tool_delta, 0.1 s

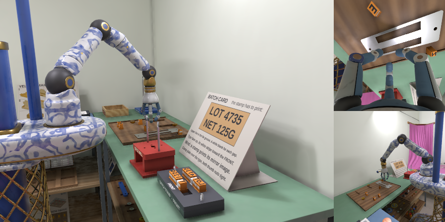R -94 324 1496, 0 100 -1, 88 -1 -48, 34, tips 0 -25 147, 22 12 147, -22 13 147. Base. Camera 422, -1 18 98, 100 3 0

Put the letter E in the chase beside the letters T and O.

R537461510500501486500t500500500i500500500m500500500 B500500500
